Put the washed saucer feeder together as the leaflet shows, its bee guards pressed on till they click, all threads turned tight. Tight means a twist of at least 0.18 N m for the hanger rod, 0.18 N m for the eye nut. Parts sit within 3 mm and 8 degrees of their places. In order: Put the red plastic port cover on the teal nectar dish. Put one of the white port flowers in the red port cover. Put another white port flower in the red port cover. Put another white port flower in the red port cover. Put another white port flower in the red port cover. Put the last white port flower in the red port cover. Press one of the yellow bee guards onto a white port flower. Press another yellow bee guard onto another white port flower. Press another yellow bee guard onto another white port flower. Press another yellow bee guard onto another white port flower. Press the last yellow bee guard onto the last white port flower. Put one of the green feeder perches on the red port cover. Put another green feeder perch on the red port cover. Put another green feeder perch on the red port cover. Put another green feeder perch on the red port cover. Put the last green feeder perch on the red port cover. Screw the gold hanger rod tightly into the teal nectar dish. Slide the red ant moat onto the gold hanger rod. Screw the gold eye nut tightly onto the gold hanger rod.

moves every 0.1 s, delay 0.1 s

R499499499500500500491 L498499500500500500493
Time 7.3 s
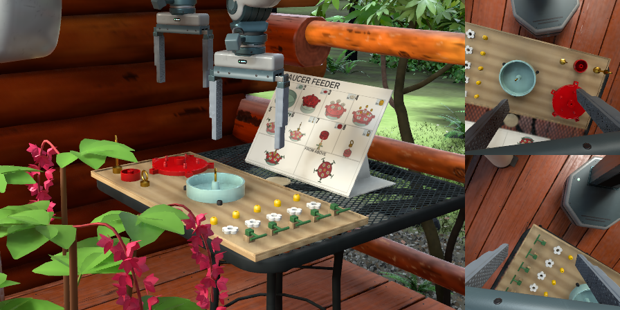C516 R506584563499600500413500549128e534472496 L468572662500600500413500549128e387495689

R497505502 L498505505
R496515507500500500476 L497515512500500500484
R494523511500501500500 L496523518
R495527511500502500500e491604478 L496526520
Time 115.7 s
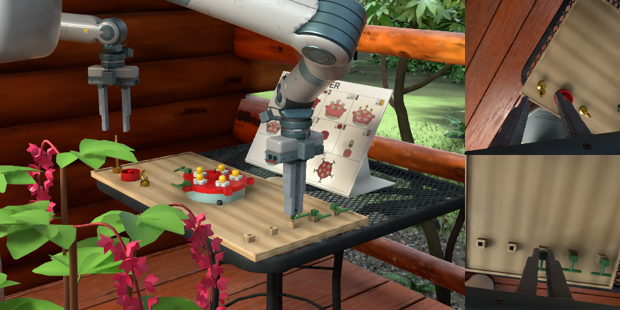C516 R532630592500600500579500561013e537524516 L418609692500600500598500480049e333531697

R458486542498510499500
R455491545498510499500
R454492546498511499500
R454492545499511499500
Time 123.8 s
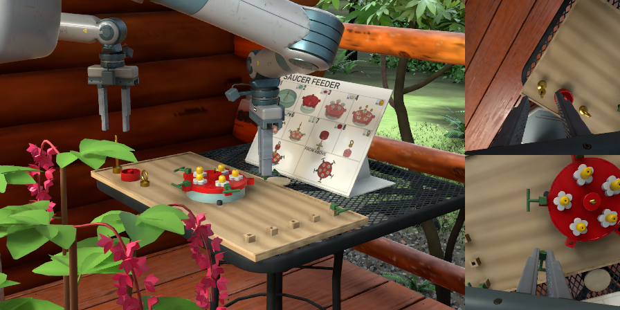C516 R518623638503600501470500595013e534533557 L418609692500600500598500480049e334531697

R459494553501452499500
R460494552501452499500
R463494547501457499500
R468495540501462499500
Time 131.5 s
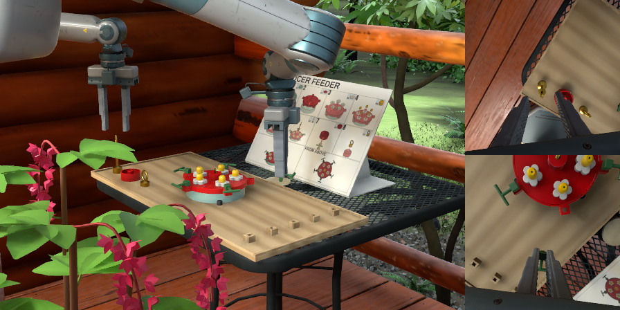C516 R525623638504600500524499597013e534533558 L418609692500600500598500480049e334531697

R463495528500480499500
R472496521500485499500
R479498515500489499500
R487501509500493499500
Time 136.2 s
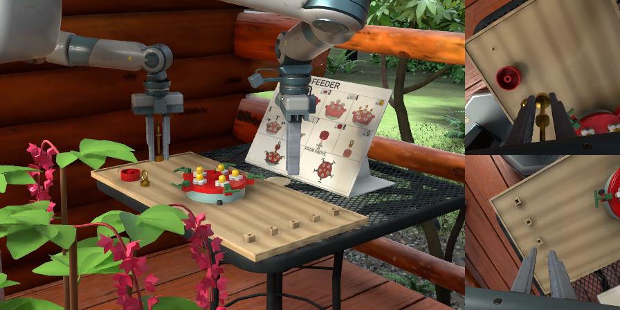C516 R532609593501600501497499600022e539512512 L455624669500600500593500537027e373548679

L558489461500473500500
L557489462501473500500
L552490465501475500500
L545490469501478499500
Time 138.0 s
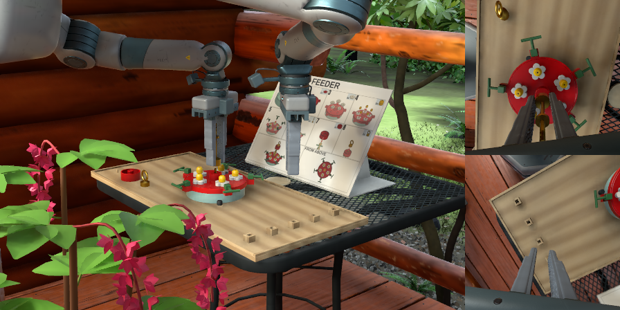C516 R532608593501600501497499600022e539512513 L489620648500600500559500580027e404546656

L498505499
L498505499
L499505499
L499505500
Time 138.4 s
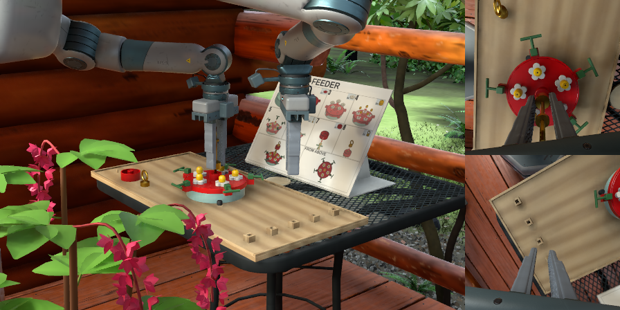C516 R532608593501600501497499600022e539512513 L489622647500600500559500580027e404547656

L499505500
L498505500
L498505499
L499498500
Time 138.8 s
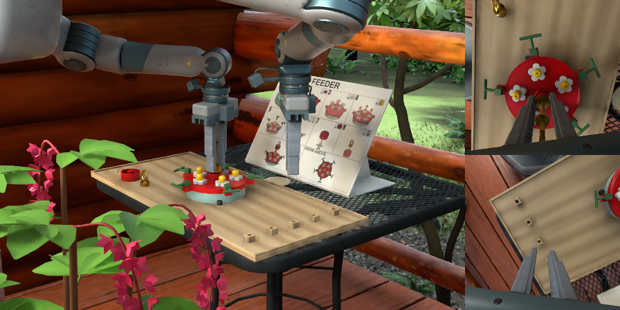C516 R532608593501600501497499600022e539512513 L489624648500600500559500580027e404548655

hold
hold
hold
hold
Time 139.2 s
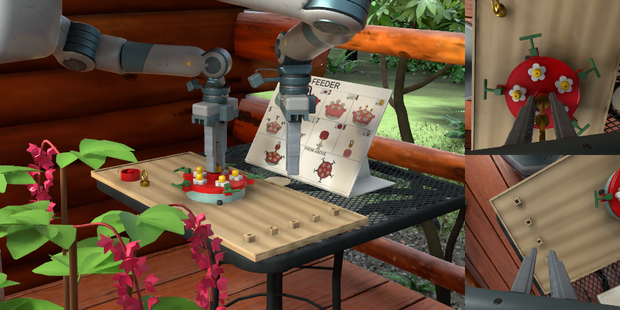C516 R532609593501600501497499600022e539512513 L489624648500600500559500580027e404548655

hold
L499499499500523500500
L499499499500547500500
L499499499500565500500
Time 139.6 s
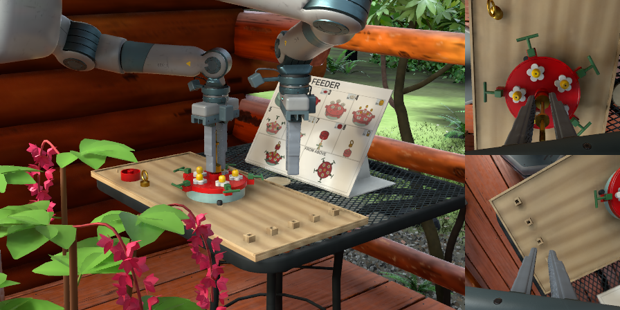C516 R532608593501600501497499600022e539512513 L489624647500600500575500566027e404546656

L499500499500570500500
L498500499500571500500
L498500499500572500500
L498500499500572500500
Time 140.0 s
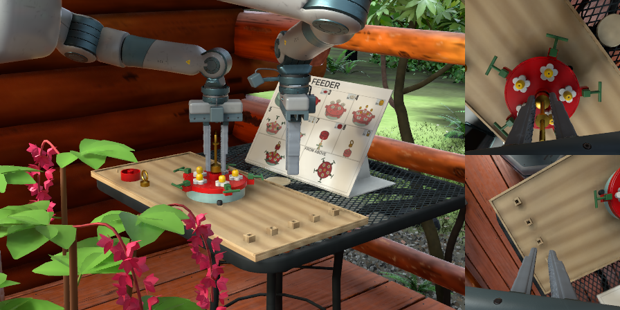C516 R532608593501600501497499600022e539512513 L488624647500600500600500501027e405543658

L498500499500572500500
L498500499500572500500
L499500500500572500500
L499500500500572500500
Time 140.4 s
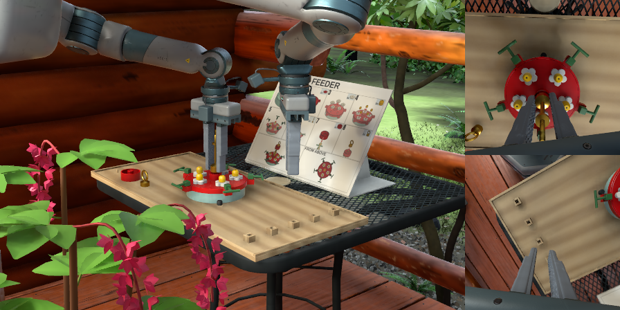C516 R532608593501600501497499600022e539512513 L488624647500600500567500426027e406539660

L499500499500571500500
L499500499500571500500
L499500499500572500500
L499500499500572500500
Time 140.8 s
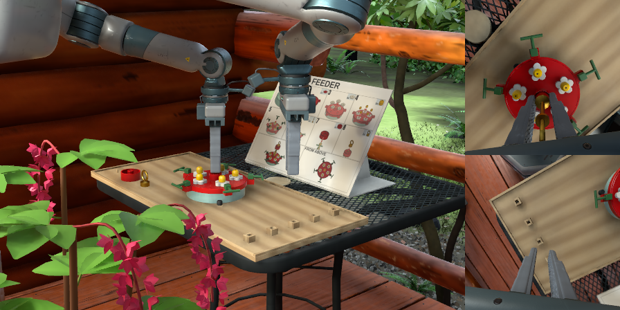C516 R532608593501600501497499600022e539512513 L488624648500600500491500400027e407535662

L499500499500572500500
L499500499500572500500
L499500499500572500500
L499500499500572500500
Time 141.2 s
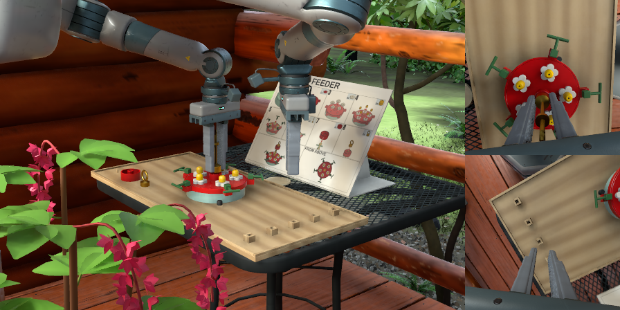C516 R532608593501600501497499600022e539512513 L488624648500600500420500440027e408532663

L499500499500572500500
L499500499500572500500
L499500499500572500500
L499500499500572500500
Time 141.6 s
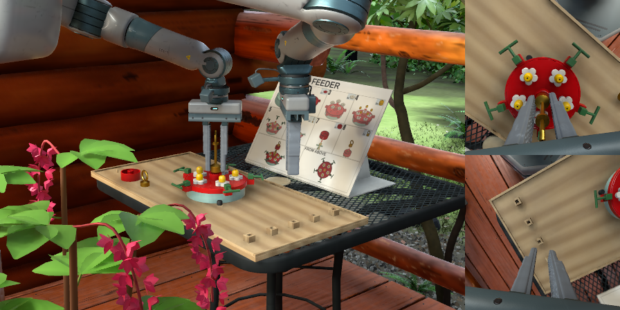C516 R532608593501600501497499600022e539512513 L489624648500600500402500519027e409529663

L499500499501572500500
L499500499500572500500
L499500499500568500500
L499500499500548500500
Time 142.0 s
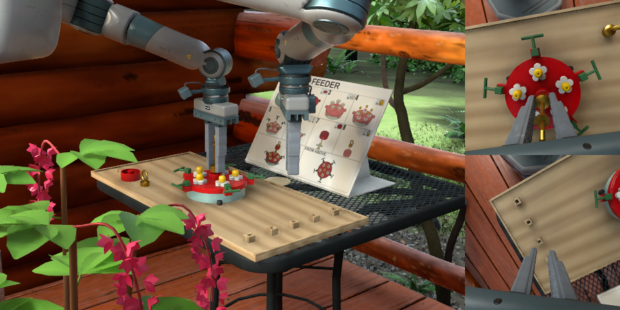C516 R532608593501600501497499600022e539512513 L489624648500600500448500585027e410527663

L499500499500526500500
hold
hold
hold
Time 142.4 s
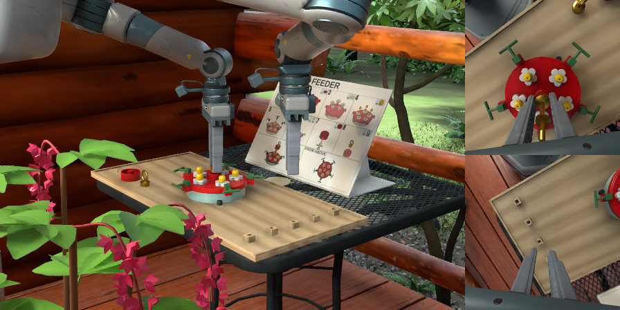C516 R532608593501600501497499600022e539512513 L489624648500600500478500598027e410526663

hold
L499499500500500500500
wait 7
L499499499500478500510e497512496
L499500499500455500500
L499500499500437500500
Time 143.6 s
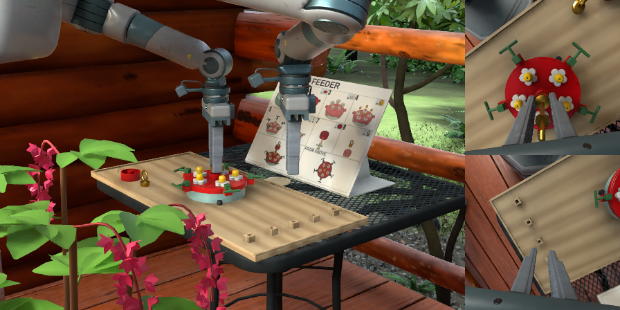C516 R532608593501600501497499600022e539512513 L489624648500600500467500595037e409528663

L498500500501431500500
L498499500501429500500
L498498499500428499500
L498499499500428499500e497511497
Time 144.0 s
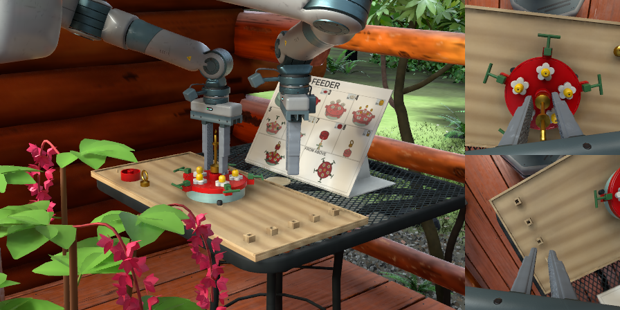C516 R532608593501600501497499600022e539512513 L489624648500600500410500543037e409531662

L498499500500428499500
L499499500500428500500
L499499500500428500500
L498499499500428500500
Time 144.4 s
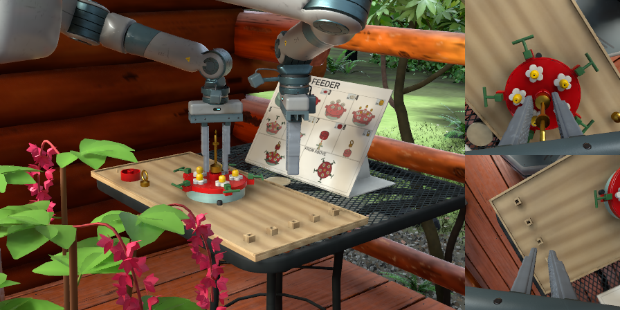C516 R532608593501600501497499600022e539512513 L489624648500600500404500472037e407533662

L499499499500428499500
L498499500500428500500
L498499500500428500500e498513493
L498499500500430500500
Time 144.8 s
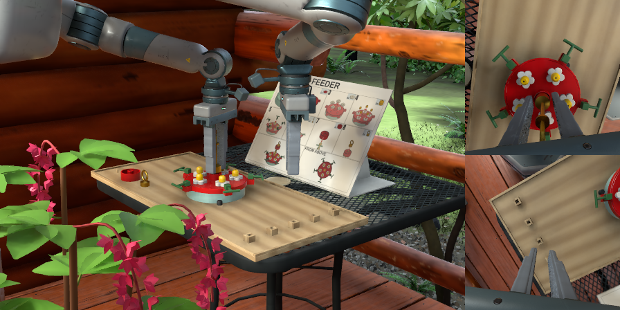C516 R532608593501600501497499600022e539512513 L488625648500600500466500406037e406537661

L499498500501432500500e501508493
L499499499501432500500
L499498499501431500500
L499499499500429499500
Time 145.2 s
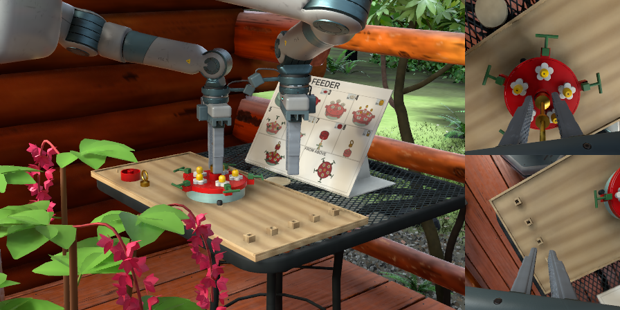C516 R532608593501600501497499600022e539512513 L489624648500600500535500406037e406540660

L498499500500429499500
L498499500500428500500
L498499500500428500500
L499499499500428500500
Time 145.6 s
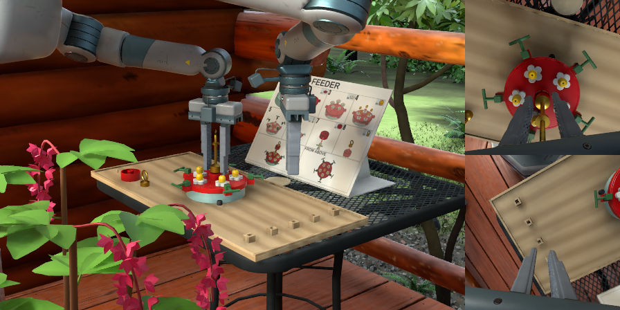C516 R532608593501600501497499600022e539512513 L488624648500600500593500462037e404543658

L499499499501428500500
L499499499501428500500
L498499500500429500500
L498499500500445500500
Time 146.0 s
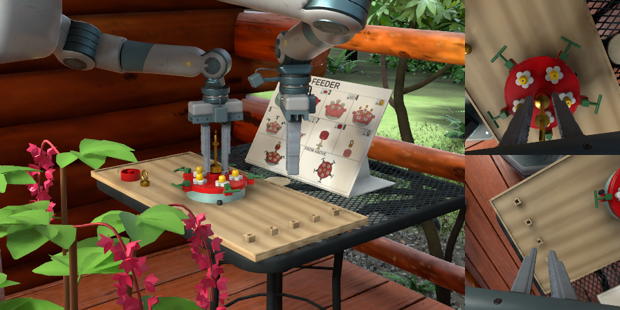C516 R532608593501600501497499600022e539512513 L489624647500600500585500553037e403549654

L498499500500468500500
hold
hold
hold
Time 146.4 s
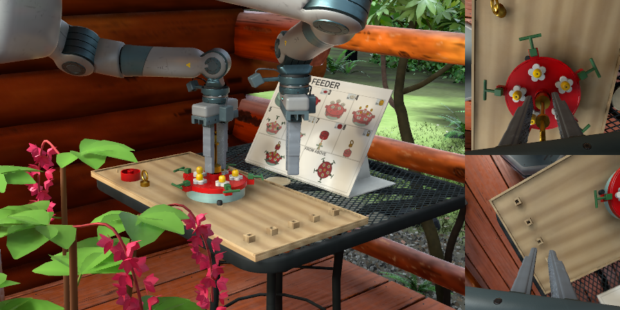C516 R532608593501600501497499600022e539512513 L488624648500600500559500581037e403550653

L499499499500500500500
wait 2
L499498500500523500478
L499498500500546500500
L498498500500564500500
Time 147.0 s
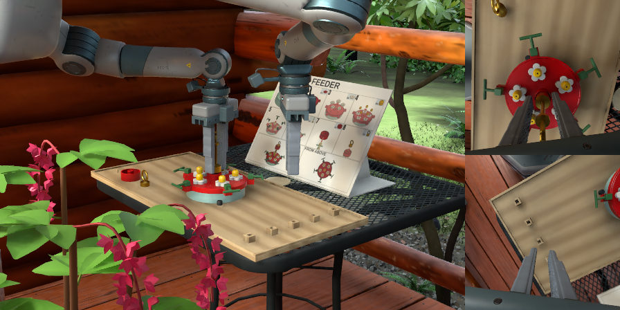C516 R532608593501600501497499600022e539512513 L489624647500600500563500578026e404550653

L499498500500570500500
L499498500500572500500
L499498500500572500500
L499498500500572500500
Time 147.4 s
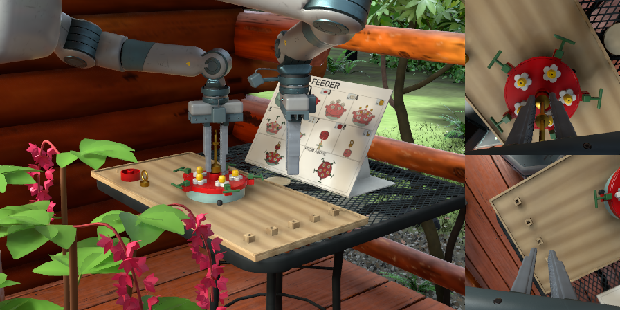C516 R532608593501600501497499600022e539512513 L488625647500600500600500502026e405544657

L499498500500572500500
L499498500500572500500e504490503
L499498500500572500500
L499498500500572500500
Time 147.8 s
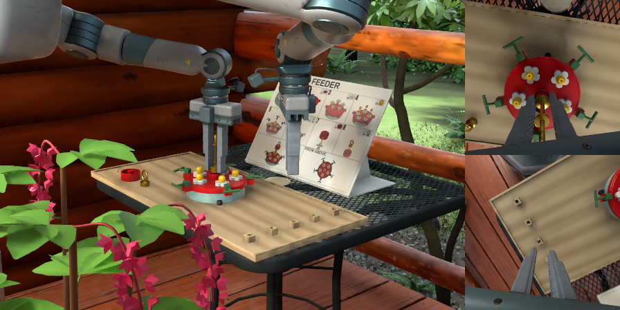C516 R532608593501600501497499600022e539512513 L488625647500600500576500435026e405541659

L500498500500572500500
L500498500500572500500
L500498500500572500500
L500498500500572500500
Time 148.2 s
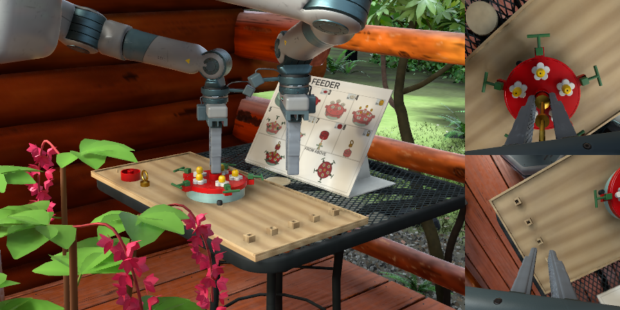C516 R532608593501600501497499600022e539512513 L488625648500600500502500400026e406537661

L500498499500572500500
L500498499500572500500
L499498499500572500500
L499498499500572500500
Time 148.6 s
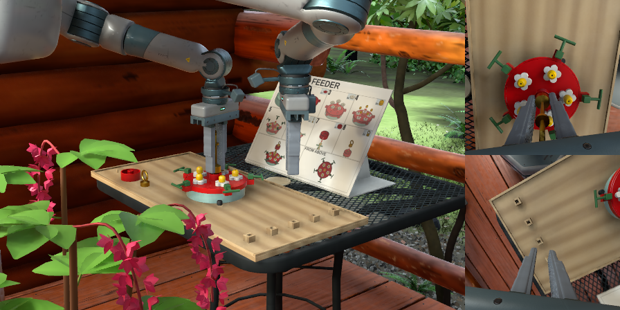C516 R532608593501600501497499600022e539512513 L488625648500600500421500439026e408533662

L499498499500572500500
L499498499500572500500
L499498499500572500500
L499498499500572500500
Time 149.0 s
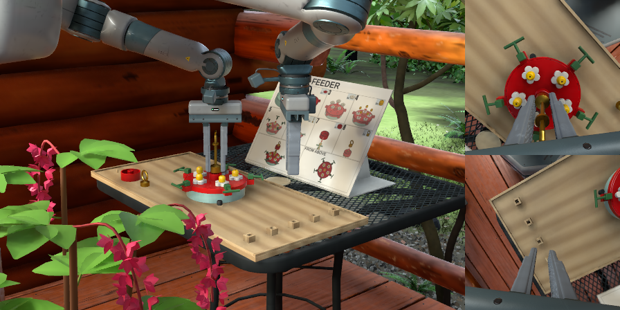C516 R532608593501600501497499600022e539512513 L488625648500600500400500508026e408531663

L499498499500572500500
L499498499500572500500
L498498499500568500500
L498498499500549500500
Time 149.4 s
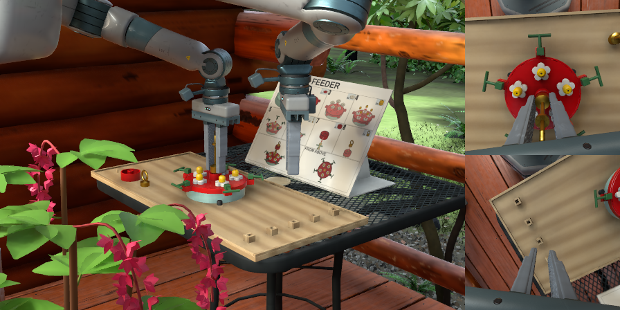C516 R532608593501600501497499600022e539512513 L489625648500600500439500579026e409528663

L498498499500527500500
hold
hold
hold
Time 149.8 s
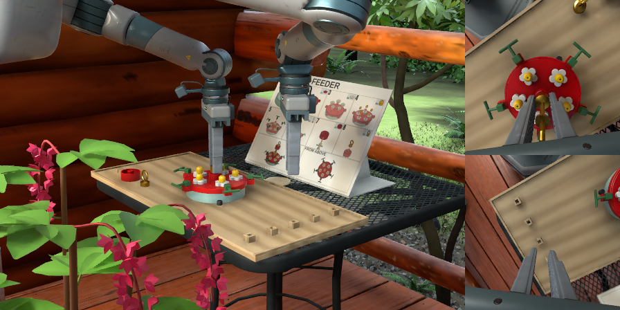C516 R532608593501600501497499600022e539512513 L489625648500600500478500598026e409527663

hold
L498498499500477500510
L498498499500453500500e500508496
L498499500500435500500
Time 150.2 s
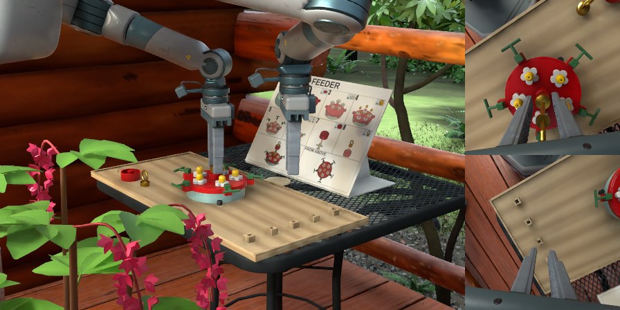C516 R532608593501600501497499600022e539512513 L489624647500600500467500594036e409527663

L499500500500430500500
L499500500500429500500
L499499500500428500500
L499499500500428500500
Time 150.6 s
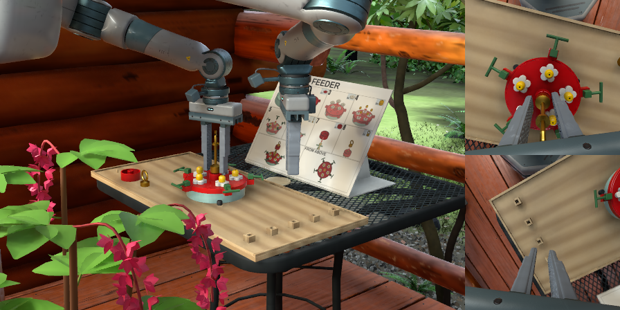C516 R532608593501600501497499600022e539512513 L489625647500600500405500532036e409530662

L498499500500428500500
L498499500500428500500
L498498500500428500500
L499498500500428499500
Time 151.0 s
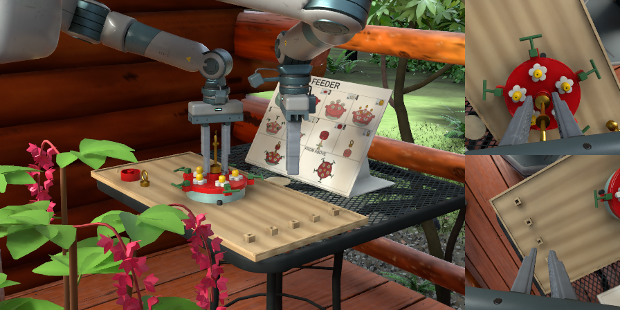C516 R532608593501600501497499600022e539512513 L489625647500600500408500460036e408532662

L499499500500428499500e498512495
L498499499500428500500
L498499499500428500500
L498499500501428500500
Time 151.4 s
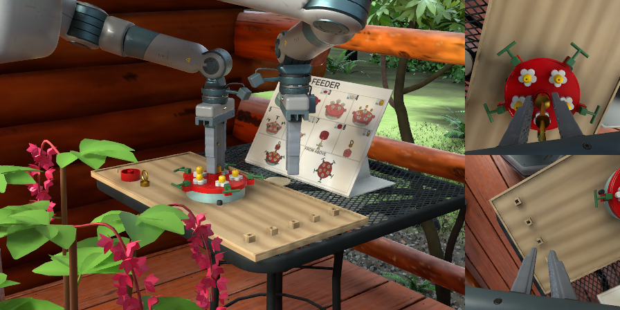C516 R532608593501600501497499600022e539512513 L489624647500600500468500405036e407535661

L499499500501428500500
L499499500501428500500
L499499499500428500500
L498499499500428499500
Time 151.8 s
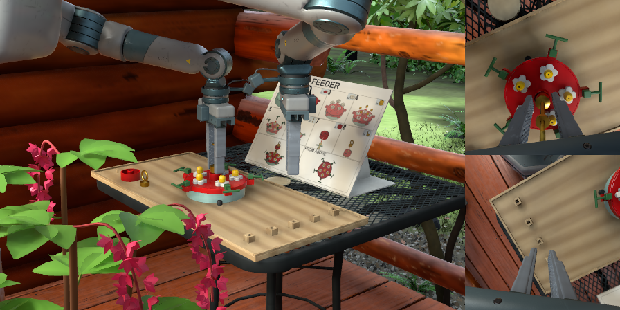C516 R532608593501600501497499600022e539512513 L489625648500600500549500413036e406538660

L498499500500428499500e498515492
L498499500500428500500
L499499499500428500500
L499499499500428500500
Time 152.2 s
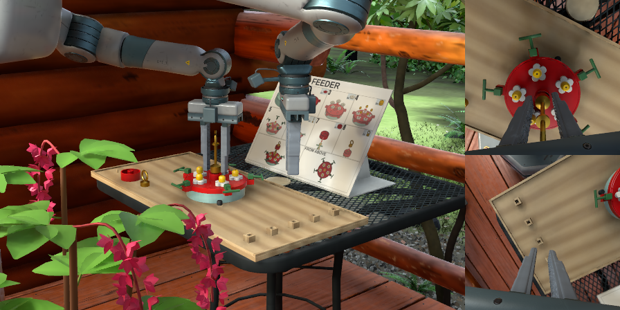C516 R532608593501600501497499600022e539512513 L488625648500600500598500478036e404543658

L499499499501428500500
L498499500501428500500
L498499500500432500500
L498499500500452500500
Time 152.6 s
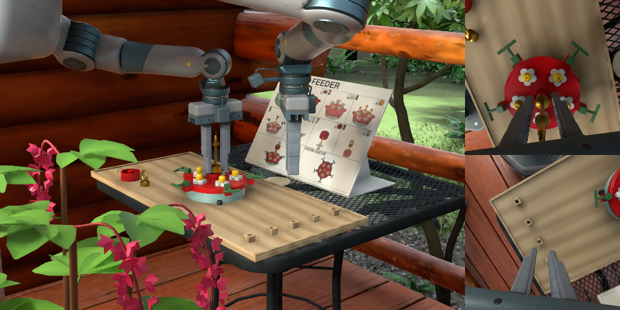C516 R532608593501600501497499600022e539512513 L489624648500600500581500558036e404547655

L499499500500474500500
hold
hold
hold
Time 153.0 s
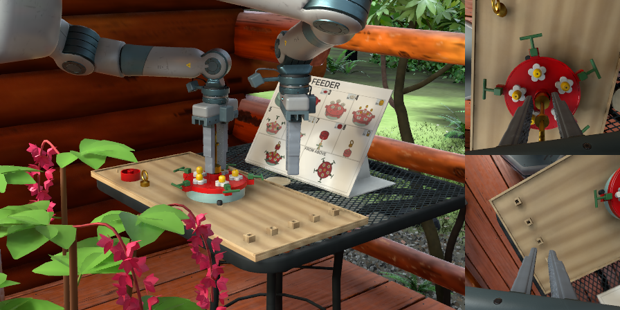C516 R532608593501600501497499600022e539512513 L489625648500600500559500581036e403550653

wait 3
L498498499
hold
hold
L498499500
hold
hold
L498499500500523500478
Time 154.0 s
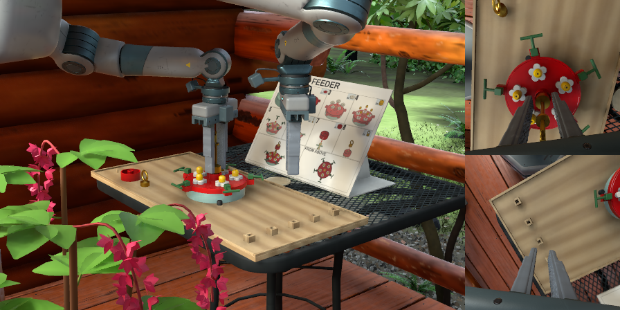C516 R532608593501600501497499600022e539512513 L488624648500600500559500581036e403550654

L498499500500546500500
L499499500500565500500
L499498500500570500500
L499499500500571500500
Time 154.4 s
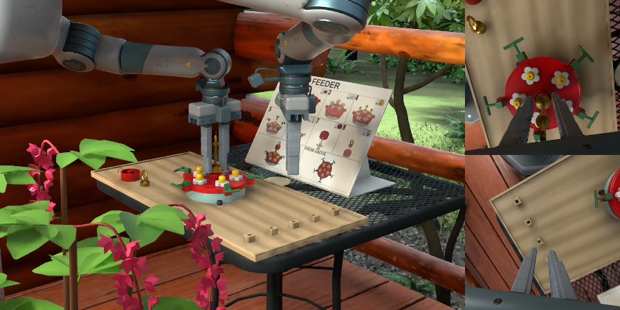C516 R532608593501600501497499600022e539512513 L488625648500600500586500551035e404547655

L498499500500572500500
L498499500500572500500
L498499500500572500500
L498499500500572500500e504491503
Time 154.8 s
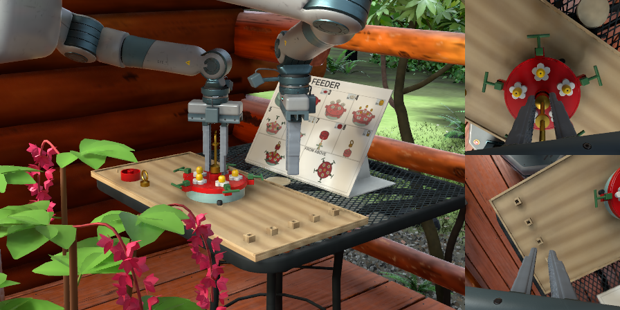C516 R532608593501600501497499600022e539512513 L488625648500600500596500471027e405542658

L498499500500572500500
L498499500500572500500
L498499500500572500500
L498499500500572500500
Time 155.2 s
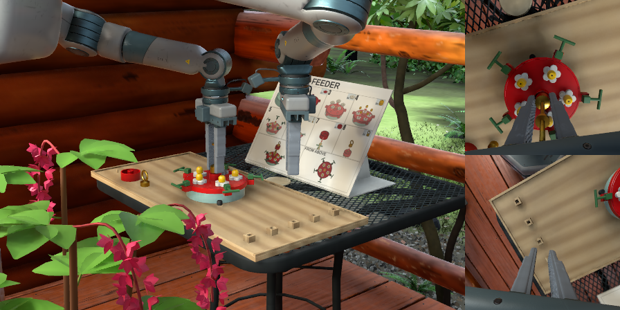C516 R532608593501600501497499600022e539512513 L488625647500600500542500409027e406539660

L498499500500572500500
L498499500500572500500
L498499500500572500500
L498499500500572500500
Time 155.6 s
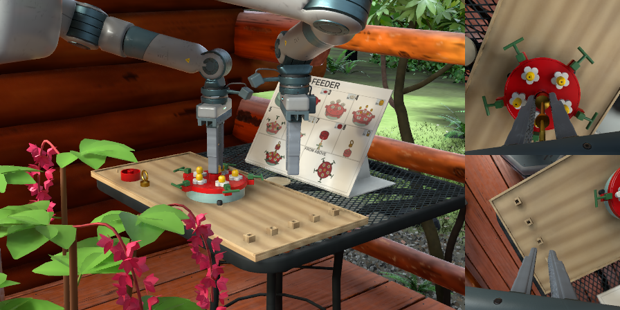C516 R532608593501600501497499600022e539512513 L488625647500600500461500408027e407535662

L498499500500572500500
L498499500500572500500
L498499500501572500500
L498499500501572500500
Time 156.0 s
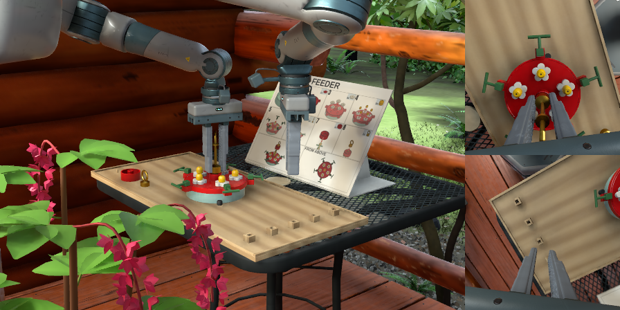C516 R532608593501600501497499600022e539512513 L488625647500600500403500477027e408531663

L498499500501572500500
L498499500500572500500
L498499500500572500500
L498499500500572500500
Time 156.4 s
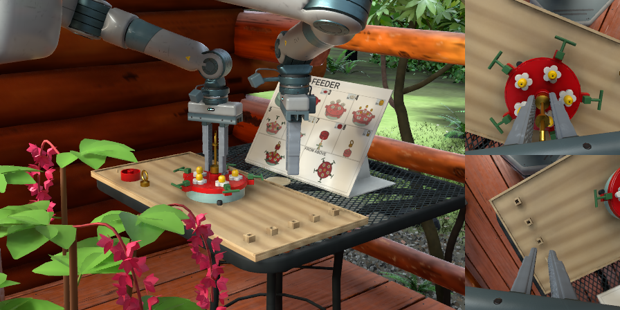C516 R532608593501600501497499600022e539512513 L488625647500600500418500557027e409529663

L498499500500568500500
L498499500500549500500
hold
hold
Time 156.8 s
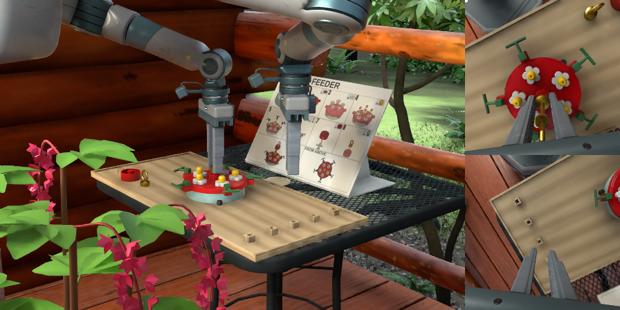C516 R532608593501600501497499600022e539512513 L488625647500600500470500595027e409527663

hold
hold
hold
L498498500500477500510
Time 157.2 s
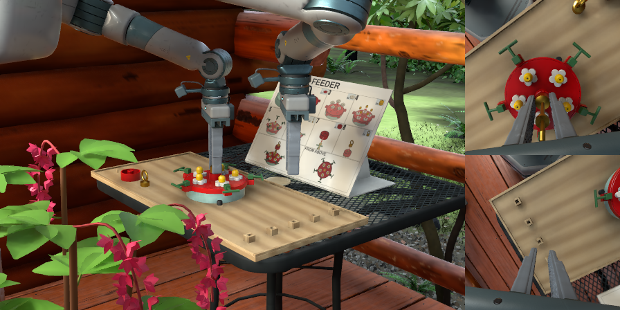C516 R532608593501600501497499600022e539512513 L488625647500600500478500598027e410527663

L498498500500453500500e500508496
L499498500500435500500
L499499499500429500500
L499499499500428500500
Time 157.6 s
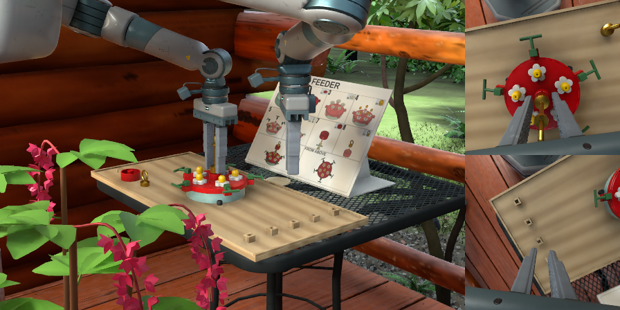C516 R532608593501600501497499600022e539512513 L488625648500600500433500574037e409528663

L499499499500428500500
L499499499501428500500
L499499499500428500500
L498499499500428500500
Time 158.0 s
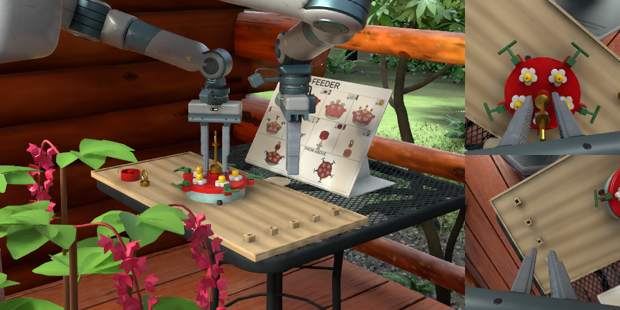C516 R532608593501600501497499600022e539512513 L488625648500600500400500500037e408531662

L498499500500428499500
L498499500501429499500
L499499500501429500500
L499499500500428500500e499512494
